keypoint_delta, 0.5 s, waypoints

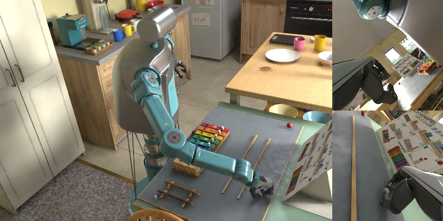R 301 1087 953, 0 100 0, 98 0 20, 3, tips 18 32 106, 19 57 108, 7 44 73. L 33 917 1787, 50 64 -58, -42 76 49, 19, tips 16 -23 106, 17 -71 108, 7 -44 74. Base. Camera 1098, -5 54 84, 100 9 0

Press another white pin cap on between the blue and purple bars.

R494480512505499499495499500t500508497i502492496m500500494 L500500500498503502502497498t500500500i500500500m500500500 B500500500
